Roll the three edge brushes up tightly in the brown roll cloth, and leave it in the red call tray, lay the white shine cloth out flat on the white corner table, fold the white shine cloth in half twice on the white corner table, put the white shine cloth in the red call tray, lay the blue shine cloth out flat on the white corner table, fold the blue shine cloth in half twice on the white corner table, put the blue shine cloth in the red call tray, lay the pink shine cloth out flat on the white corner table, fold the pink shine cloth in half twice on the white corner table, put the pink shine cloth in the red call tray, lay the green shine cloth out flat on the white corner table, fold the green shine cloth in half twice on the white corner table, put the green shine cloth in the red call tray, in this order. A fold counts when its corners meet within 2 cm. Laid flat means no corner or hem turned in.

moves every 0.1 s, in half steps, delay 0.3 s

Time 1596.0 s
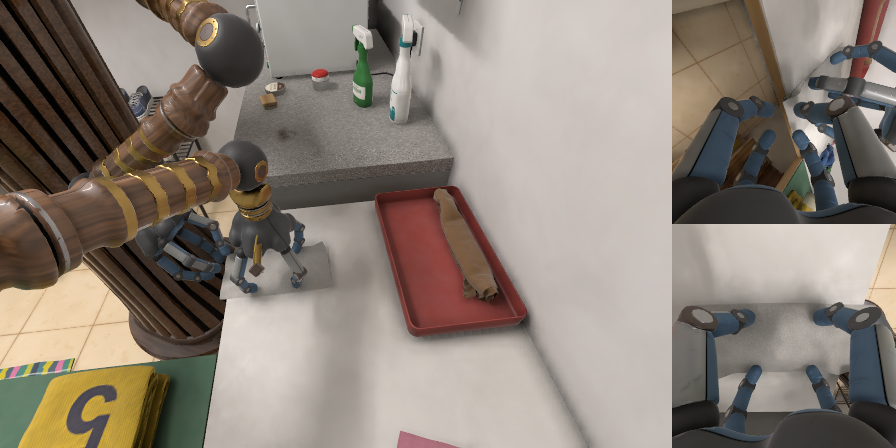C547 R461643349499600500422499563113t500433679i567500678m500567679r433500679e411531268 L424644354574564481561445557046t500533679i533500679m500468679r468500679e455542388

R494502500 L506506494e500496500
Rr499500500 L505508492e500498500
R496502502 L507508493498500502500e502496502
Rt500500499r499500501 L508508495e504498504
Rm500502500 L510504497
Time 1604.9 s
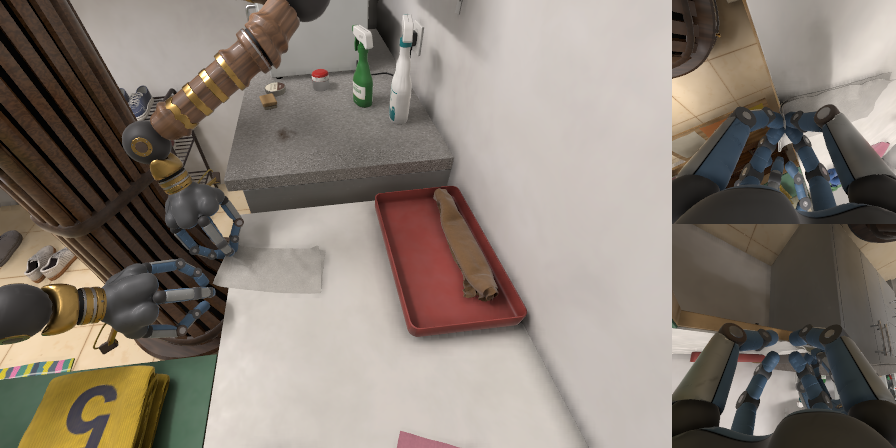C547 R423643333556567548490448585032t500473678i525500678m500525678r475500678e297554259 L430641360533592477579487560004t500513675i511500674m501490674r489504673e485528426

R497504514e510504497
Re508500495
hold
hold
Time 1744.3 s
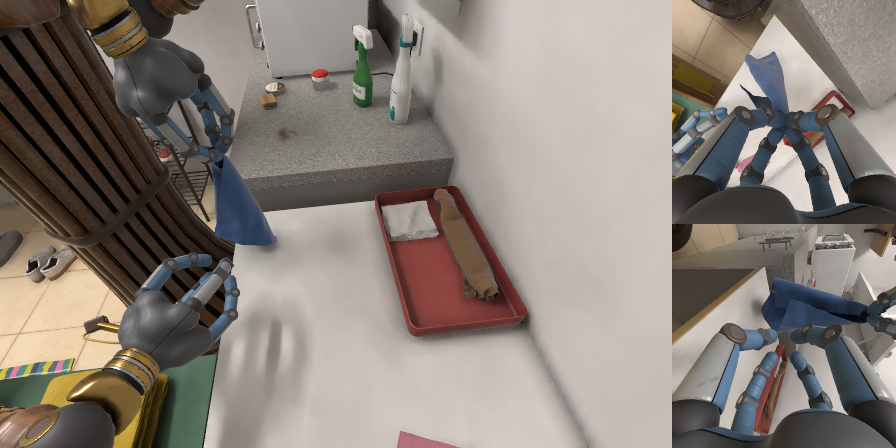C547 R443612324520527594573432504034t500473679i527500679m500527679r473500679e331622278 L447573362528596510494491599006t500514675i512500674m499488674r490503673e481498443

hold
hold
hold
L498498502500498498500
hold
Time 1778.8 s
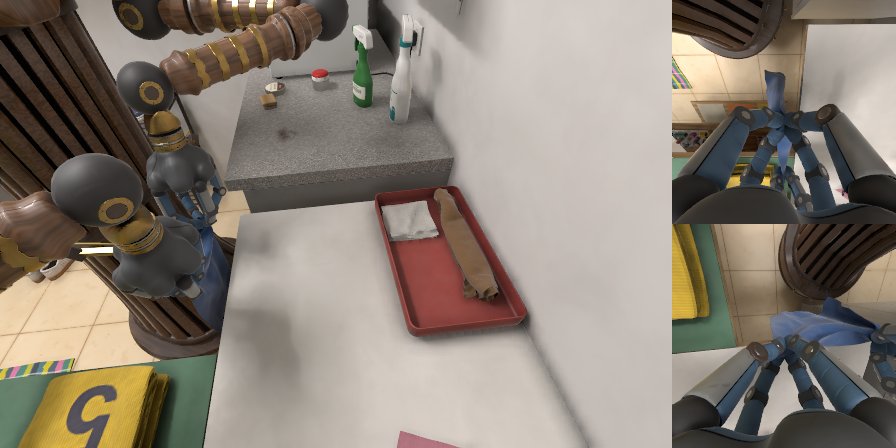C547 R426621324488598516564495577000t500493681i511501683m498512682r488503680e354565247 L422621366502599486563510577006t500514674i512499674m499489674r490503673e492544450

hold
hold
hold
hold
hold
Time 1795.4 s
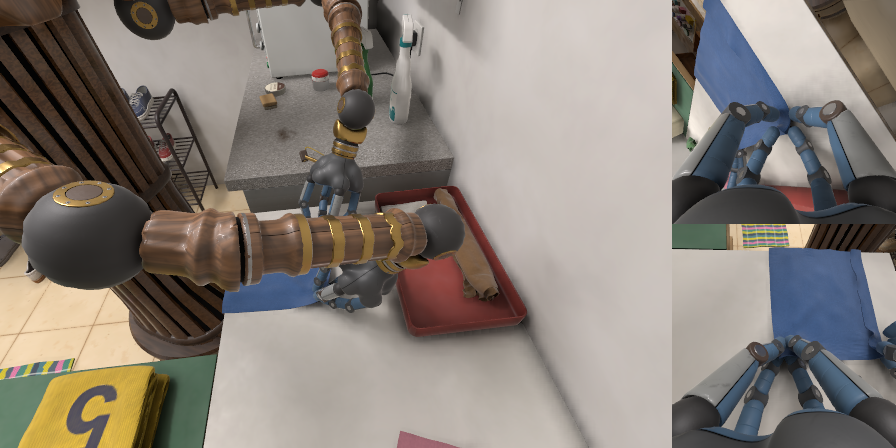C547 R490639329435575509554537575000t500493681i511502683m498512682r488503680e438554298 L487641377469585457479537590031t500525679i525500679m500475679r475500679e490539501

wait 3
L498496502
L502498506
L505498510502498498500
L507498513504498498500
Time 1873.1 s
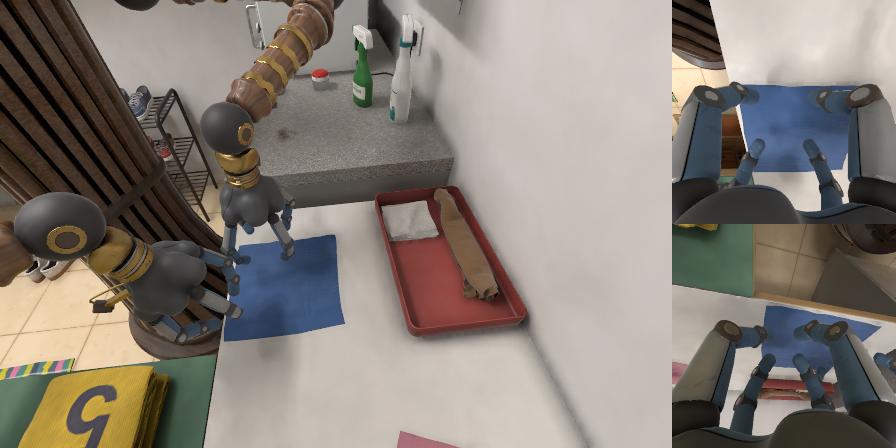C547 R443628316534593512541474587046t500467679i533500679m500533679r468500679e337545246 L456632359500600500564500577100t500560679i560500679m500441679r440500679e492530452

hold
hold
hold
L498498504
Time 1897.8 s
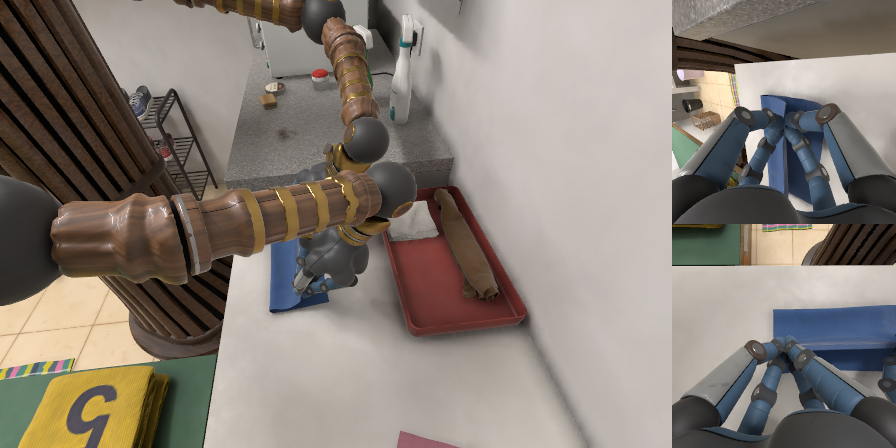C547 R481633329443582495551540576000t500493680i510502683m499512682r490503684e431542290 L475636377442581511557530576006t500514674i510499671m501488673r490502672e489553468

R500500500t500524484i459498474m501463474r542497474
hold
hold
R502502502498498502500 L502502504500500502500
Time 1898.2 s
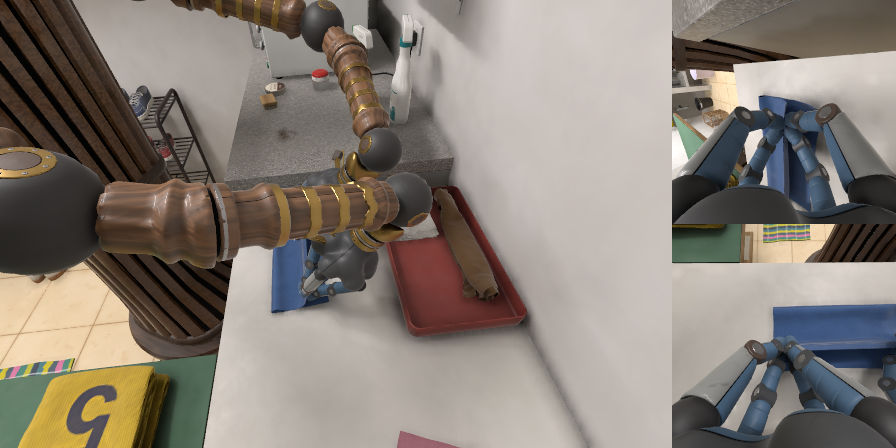C547 R483635329440580495549542576000t500493680i510502683m499512682r490503684e434542295 L476637378439579511556533576006t500514674i510499671m501488673r490502672e489555467

R508506503498498504500 L508506505500500504500
R510508505498500504500t500521486i463498477m501467477r538497477 L513510507500502504500
R512510505498500504500t500523485i461498475m501465475r540497475 L515510507502502504500
R512510503498498504500t500521487i464498478m501467478r537497478 L512510505502500504500
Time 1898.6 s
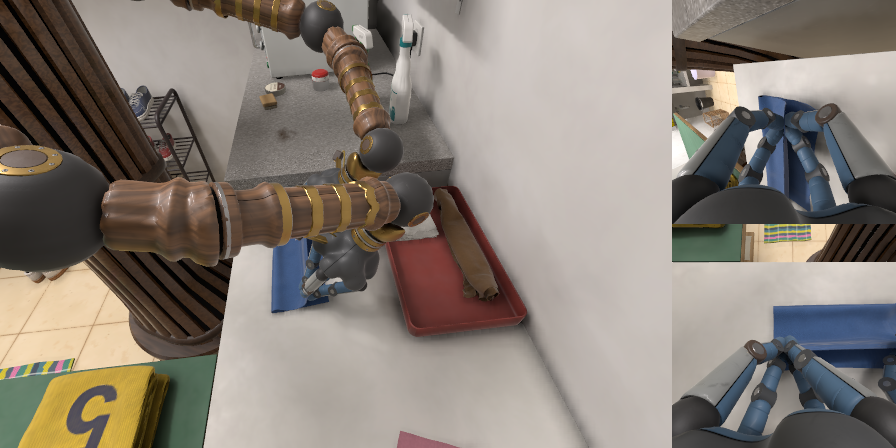C547 R484636329439579494548543576000t500493680i510502683m499512682r490503684e436543297 L477638378438578510555534576006t500514674i510499671m501488673r490502672e488556467

R510508503498498504500t500523485i461498475m500465476r540497475 L512510505500500504500
R510508503t500517489i469498482m500472482r532497482 L510510505
R510508501t500515491i473498485m500476485r527497485 L508508503
R506504500t500514492i475498487m500477487r526497487 L506506502
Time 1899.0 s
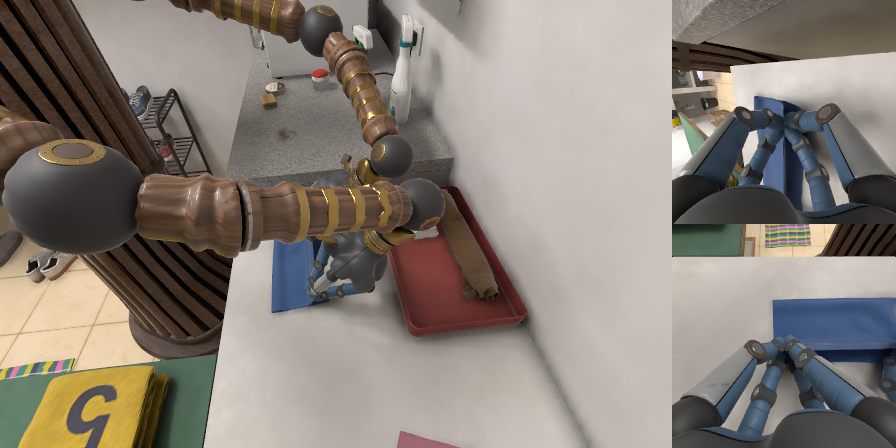C547 R487638330436576493546546576000t500493680i510502684m500512682r490503684e439546304 L481640379435575511555536576006t500514674i510499671m501488673r490502672e488558464

R504502500t500516491i471499484m500474485r529497484 L506504502
Rt500518489i468499481m500472482r533497481
Rt500520488i465499479m501469479r536497479
Rt500522486i462499476m501466477r539497476
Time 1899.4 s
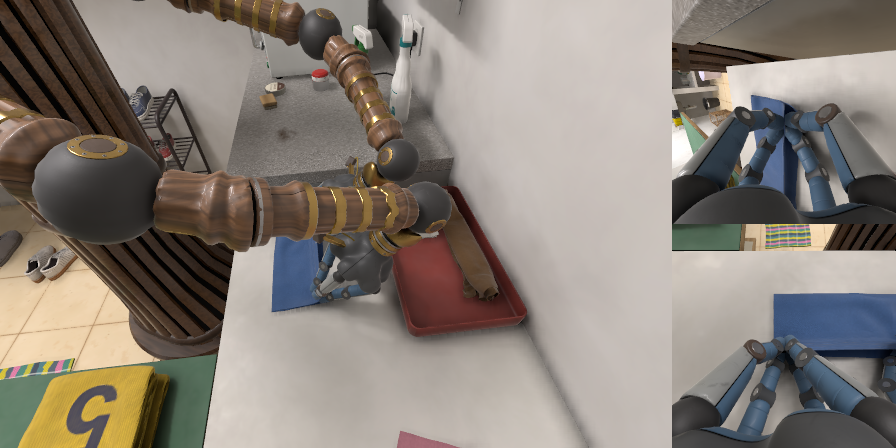C547 R489640330436576493546546576000t500493680i510501684m499512682r489503684e440547308 L483642379435575511555536576006t500514674i510499671m501488673r490502672e487559463

R498498500t500524484i459499473m500464474r542497473
Rt500523485i459499474m500464475r541497474 L498498502
R492500503t500516489i469499481m500473481r531497481 L500490504
R488500503t500508495i484499490m500484491r516497490 L500484504t500492496i489501494m499514492r512498493
R490498501t500495498i504499497m501499496r499497494 L498486504t500495498i494501497m499509495r508498496
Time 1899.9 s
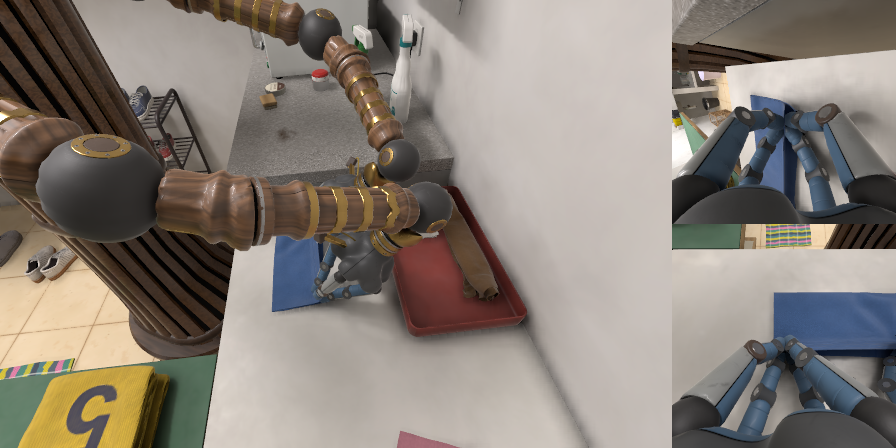C547 R489640331436576493546546576000t500493680i510501684m500512682r490503684e441547308 L483642379435575511555536576006t500514674i510499671m501488673r490502672e487559463

R492496501t500488499i508499494m501507497r490496496 L496492502t500497499i497501499m499506497r505498498
R494496500t500482501i518500497m501512497r486496494 L496494502t500499500i499501501m500503499r502498500
Rt500483500i515500494m501513498r485496495 L496496500t500500501i502501502m500501501r500498501
Rt500494500i508500499m500507500r493499499 Lt500501501i504501502m499499501r498498501
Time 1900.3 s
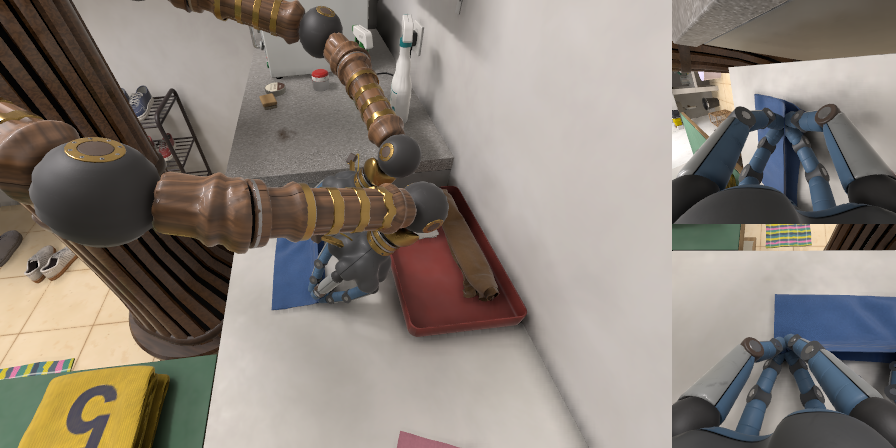C547 R488640331436576492546546576004t500489678i514500681m500513679r487502680e440547306 L483640379435575511555536576007t500514675i510499672m500488674r489502673e488558464

R498498500t500501499i499500500m500501501r500500501 L498500500t500501501i504500503m499498502r497498502
R500498500t500504500i496500502r503501502 L502500502t500502501i504500503
R504498502500500498500r503501501 L504500502500500498500i503500502m500497501r497499502
R506498504 L506498502i502500501m500498501
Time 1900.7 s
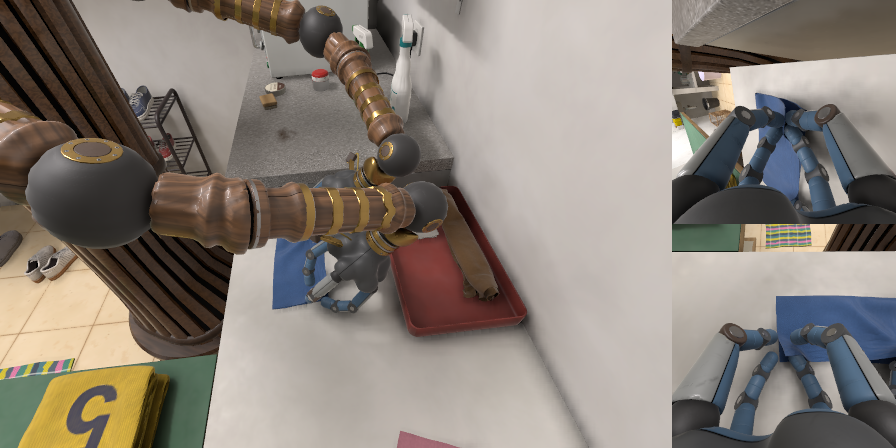C547 R487640331436576493546546576029t500476679i526500678m500524678r475499678e440547306 L483639379435575511555536576010t500516677i514500675m500486676r487501675e488558464

R508498501500500498500 L508498503500500498500t500501501i502500501m500498501r498500501e503490486
R510500501502500496500 L510498503500500496500i502500501r498500501e503490488
R510500503 L512498501500500494500t500501501m500499501
R510498503500502496500 L512498501502500494500
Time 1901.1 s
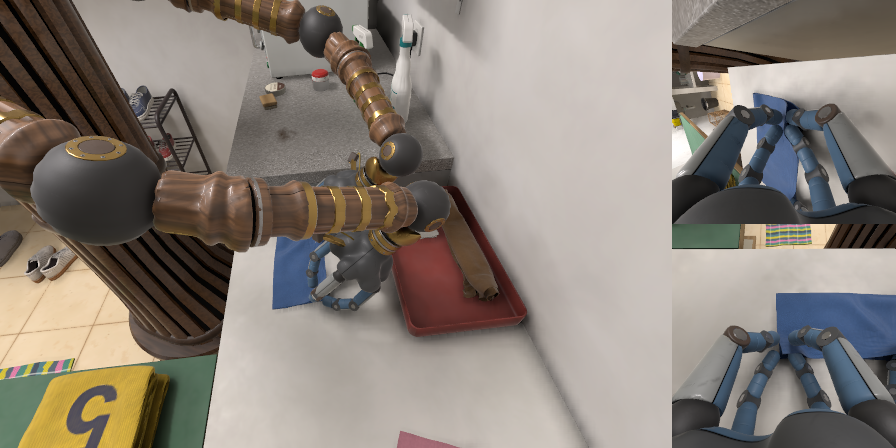C547 R489640331437577493546545576025t500478679i522500679m500522678r478500679e440547307 L485640380436576511555535576015t500518678i517500677m500483677r484500677e488557464

R512496503500502494500 L514496503502500494500
R512496501501500492500 L512498501500500494500t500503500i504500501m500496501r495500501
R510498501501500492500 L510498501500500494500
R508498501 L506498502
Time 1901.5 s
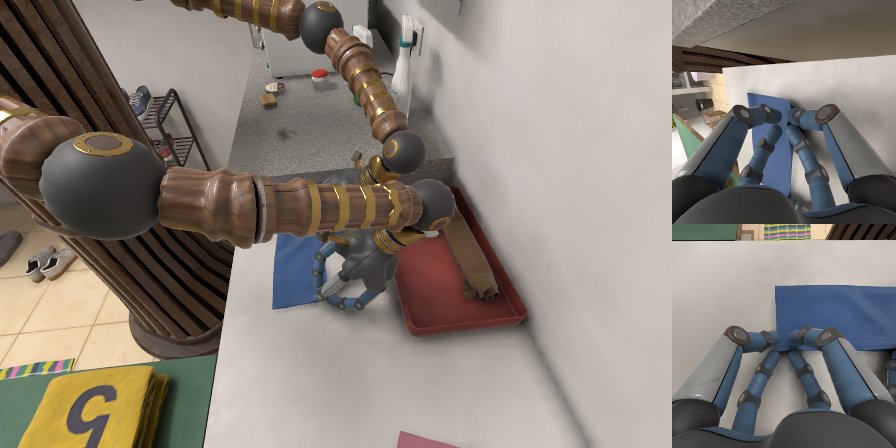C547 R493640331439579494549543576024t500478679i522500679m500522678r478500678e441547309 L488640380439578512557532576017t500519679i518500678m500482678r483500678e489555463

R502498502500500498500
L500498500500500498500
hold
hold
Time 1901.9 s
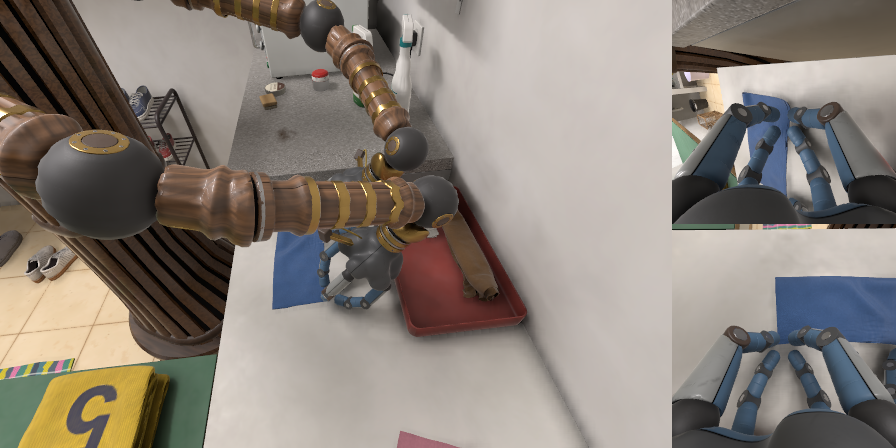C547 R495640332442581494550541576024t500478679i522500679m500522678r478500678e441546308 L490640380441580512557531576023t500521678i522500679m500479679r478500679e489554463

R502496502t500499500i501500500m500501500 L504496502
R508494501 L510496501
R510494503 L512494501
R510492501t500497500i503500500m500503500r496500500 L510492503t500502500i502500500m500498500r498500500
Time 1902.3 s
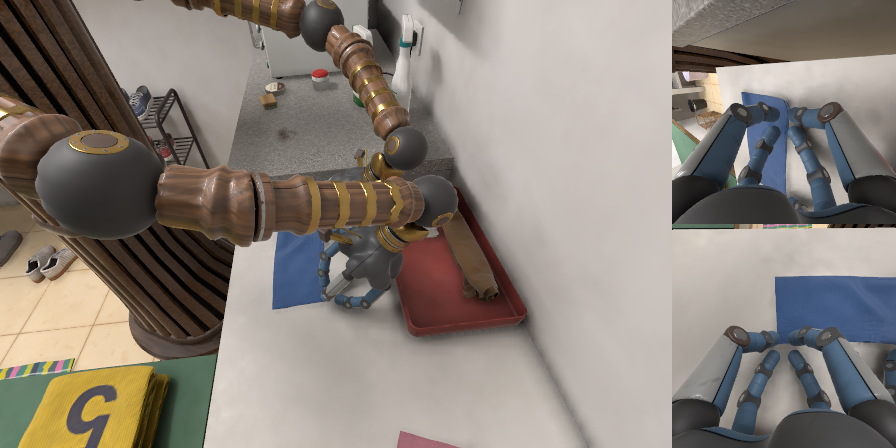C547 R495640332442581494550541576025t500478679i522500679m500522678r478500678e441546309 L491639380442580512558531576024t500521678i522500679m500478679r478500679e489554463

R506486502500500496500t500491500i509500500m500509500r491500500 L502488504500500496500
R500478500501500490500 L496482504501500490500
R496470500501500484500 L492476505501500484500
R496462500502500478500 L492470505502500480500
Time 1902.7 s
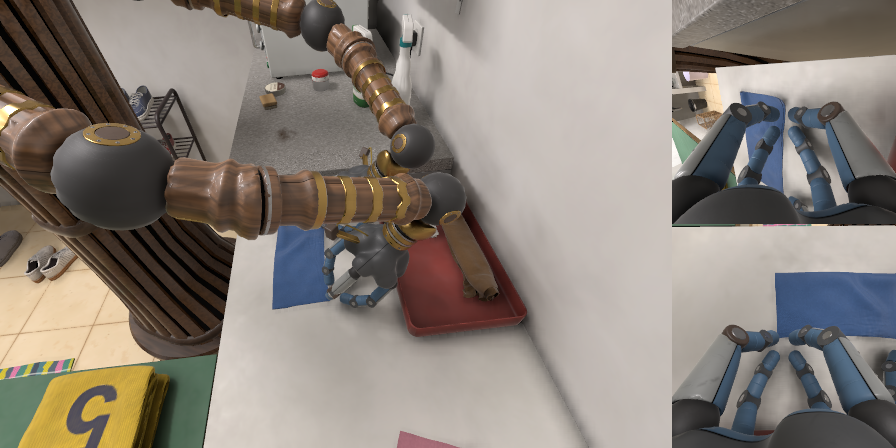C547 R498638332443582494551541576032t500474679i525500678m500526678r475500678e442545310 L493638381442581512558530576026t500523678i523500679m500477679r477500679e489553463

R496458500504500476500e471464440 L492470505502500478500e509462517
R496460498504500478500e474466448 L492470505502500478500
R496468500503500482500 L492476505501500482500
R496476500503500486500 L494482504501500486500
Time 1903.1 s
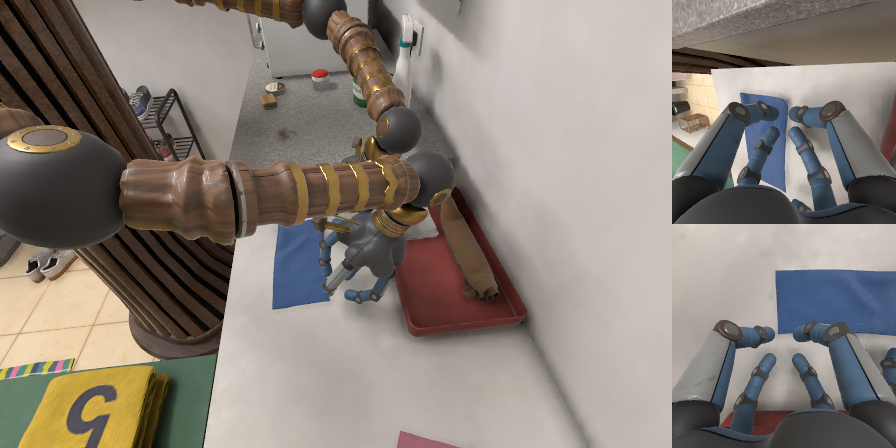C547 R498631332456590495556532577044t500468679i531500679m500532678r469500679e436538297 L492633382455588513562520576027t500523678i524500679m500477679r476500679e491546469

R498486500
hold
L498500502500500500500
hold
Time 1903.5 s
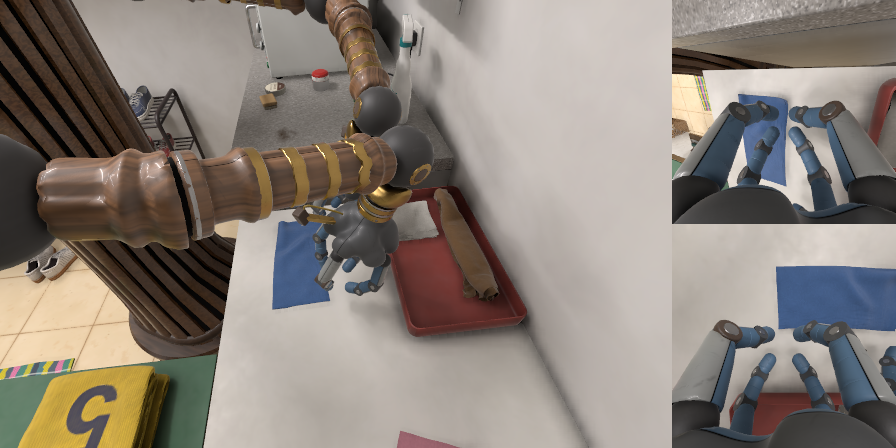C547 R498626332466594496559524577044t500468679i532500679m500532678r469500679e431533289 L492629382465593514563513576027t500523678i524500679m500477679r476500679e492541472

hold
hold
R496498500
R496498498
hold
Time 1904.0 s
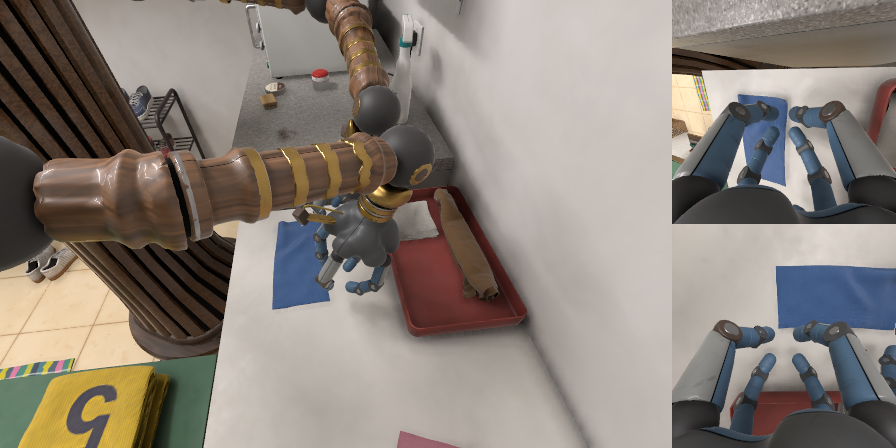C547 R498626332466594497559524577044t500468679i532500679m500532678r469500679e432534289 L492629382465593514563513576027t500523678i524500679m500477679r476500679e492541472

L498498500
hold
hold
Le498512494
Le494530498
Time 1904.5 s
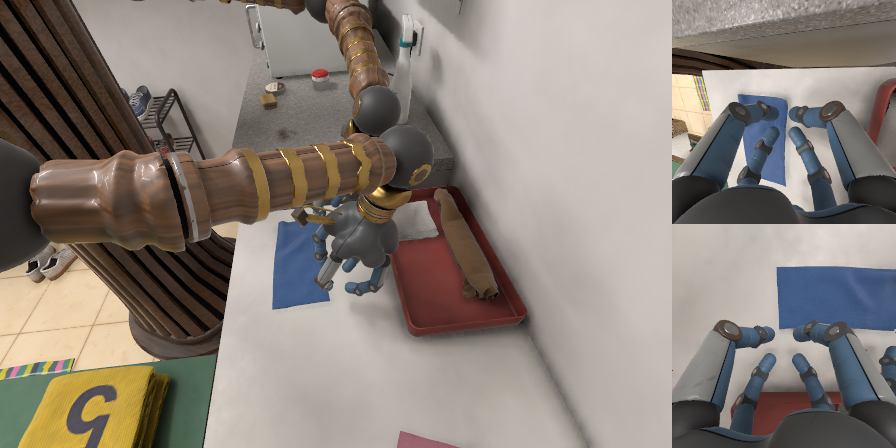C547 R498626332466594497559524577044t500468679i532500679m500532678r469500679e431534289 L492629382465593514563513576027t500523678i524500679m500477679r476500679e492541472

Le490546501
Le490550495
Le488548497
hold
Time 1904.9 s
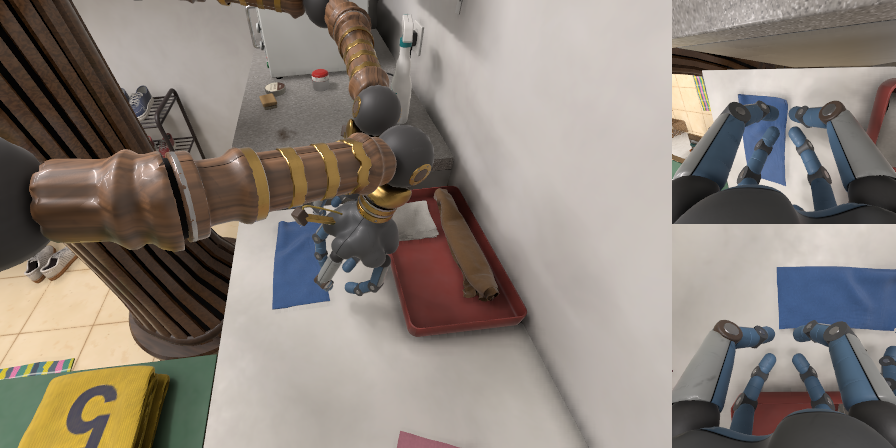C547 R498626332466594497559524577044t500468679i532500679m500532678r469500679e431533289 L492629382465593513563513576027t500523678i524500679m500477679r476500679e491546473

hold
hold
R494498502500500496500t500498500i502500500m500502500r498500500 L488500501502500496500t500502500i501500500m500499500r499500500
R491498507500500494500t500493500i507500500m500507500r492500500 L476500504501500492500t500507500i507500500m500493500r493500500
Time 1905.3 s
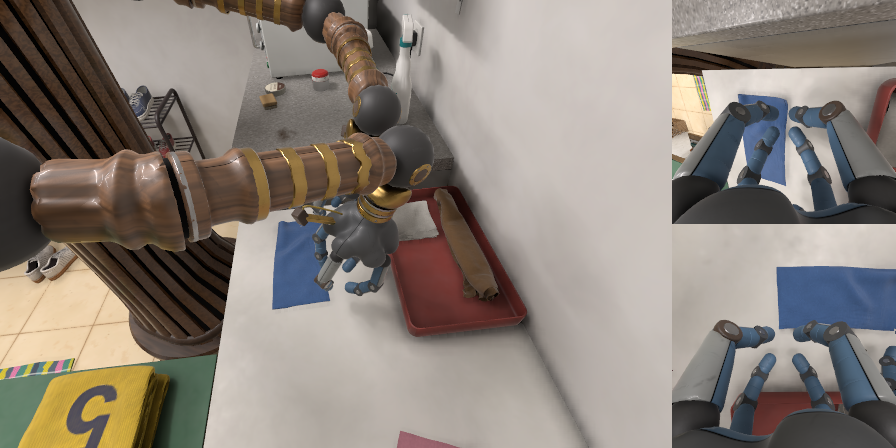C547 R498626332466594497559524577044t500468679i532500679m500532678r469500679e431533289 L492629382465593513563513576027t500523678i524500679m500477679r476500679e490552473

R489498507502500494500t500487500i513500500m500513500r487500500 L466498505501500488500t500509500i509500500m500491500r491500500
R487498507501500492500t500486500i514500500m500514500r486500500 L462498505501500484500
R485498509501502490500 L456500506501498482500
R483498509501500490500 L452502504501498482500
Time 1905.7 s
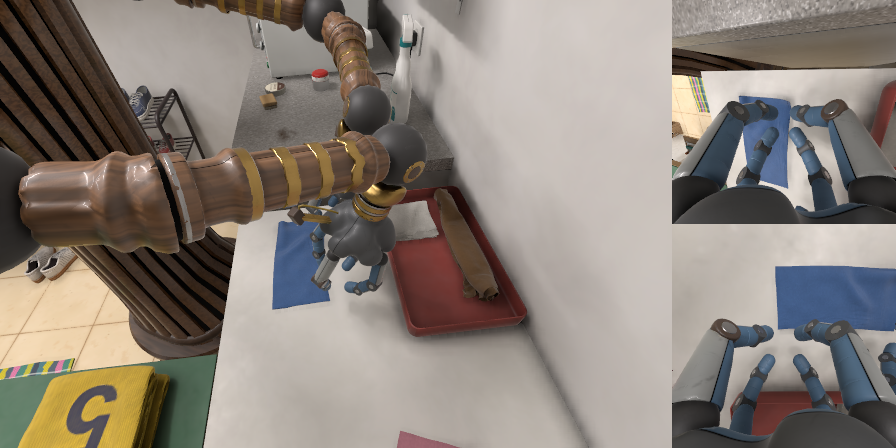C547 R497626333469595497559522577057t500461679i537500679m500538678r463500678e429533286 L488629383470594514564509576038t500529678i529500679m500472679r471500679e490552475

R483498509501500490500 L448502504501500482500
R483498511501500488500 L448502504500500480500
R483498513501500488500e485496483 L448502504500500480500
R481498514501500490500e487494485 L448502502500500480500
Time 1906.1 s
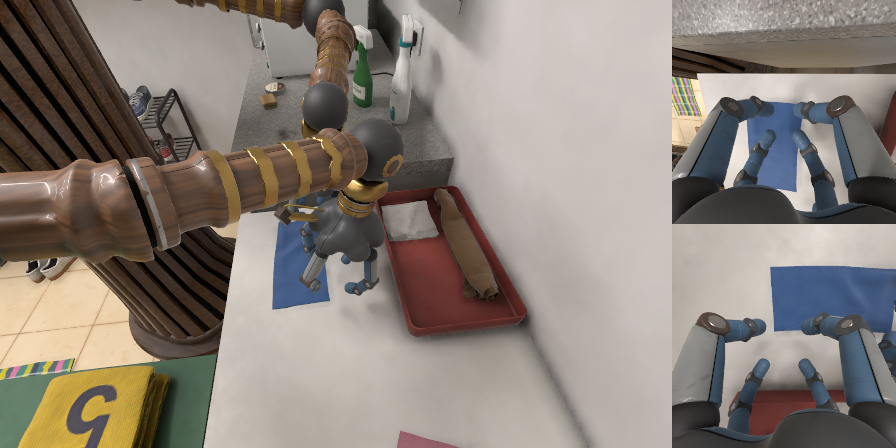C547 R494626334476597497561517577076t500452679i547500679m500547678r453500679e425533281 L478630383484598515564499577046t500533678i533500679m500468679r467500679e490552477

R481498512501502492500 L450500502501500482500
R483500513501500492500t500497500i504500500m500504500r496500500 L454500500501502482500t500502500i502500500m500498500r498500500
R485498513501500492500t500491500i509500500m500509500r490500500 L458500499499502482500e502488474
R483500513502500494500t500486500i514500500m500514500r485500500 L458502499499500484500e500494470
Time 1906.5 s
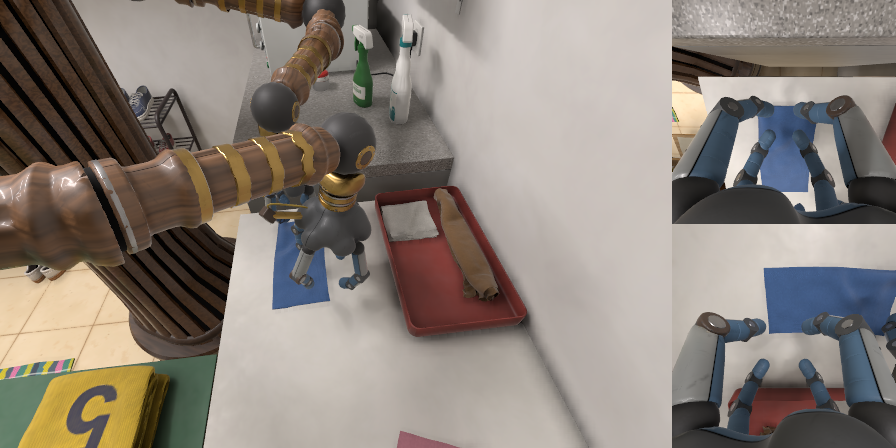C547 R491627337484599498563511577076t500452679i547500679m500548678r453500679e421531277 L468631384499599515563489577046t500533678i533500679m500468679r467500679e490551475

R481502516502500494500t500488500i513500500m500513500r487500500 L460500497499500484500
R481504516502500494500 L462500499499502484500
R483504515501500492500 L464500499499502482500
R481504516502500494500 L464500497499502482500
